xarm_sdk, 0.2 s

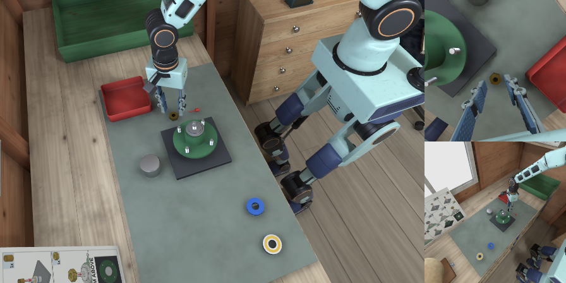R 556 -120 64, 0 0 -100, 85 -52 1, 42. Base. Camera 651 424 748, -21 -48 -85, -93 35 3
arm.set_servo_cartesian([556.3, -119.8, 64.1, 179.7, 0.0, 58.7])
arm.set_gripper_position(260)
base.move(0.0, 0.0, 0.0)

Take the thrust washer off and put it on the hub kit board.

arm.set_servo_cartesian([556.1, -117.5, 114.1, 179.7, 0.0, 50.7])
base.move(0.0, -0.1, 0.0)
